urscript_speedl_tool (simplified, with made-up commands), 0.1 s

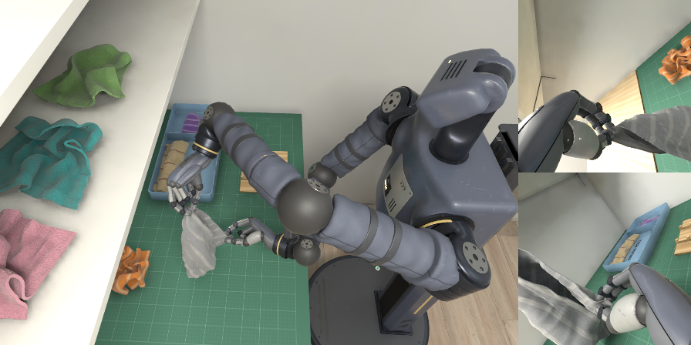R -85 916 504, -95 22 -23, -24 -2 97, 0, tips 16 43 122, 24 55 125, 7 54 123, -10 43 56, -22 42 51. L -159 721 475, 15 84 -53, 92 8 39, 0, tips 16 -44 122, 24 -55 124, 6 -53 124, -10 -43 56, -22 -42 51. Base. Camera 1840, 0 78 63, 100 0 0

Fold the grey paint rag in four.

right: speedl(in_tool([0.022, 0.050, -0.027, 0.43, -0.22, -0.30]), a=5)
right: rq_move(255)
right: set_thumb([0.000, 0.000, 0.000])
right: set_index([0.000, 0.000, 0.000])
right: set_middle([0.000, 0.000, 0.000])
right: set_ring([0.000, 0.000, 0.000])
right: set_little([0.000, 0.000, 0.000])
left: speedl(in_tool([-0.005, -0.006, 0.002, 0.17, 0.34, 0.17]), a=5)
left: rq_move(255)
left: set_thumb([0.000, 0.000, 0.000])
left: set_index([0.000, 0.000, 0.000])
left: set_middle([0.000, 0.000, 0.000])
left: set_ring([0.000, 0.000, 0.000])
left: set_little([0.000, 0.000, 0.000])
set_base([0.000, 0.000, 0.00])
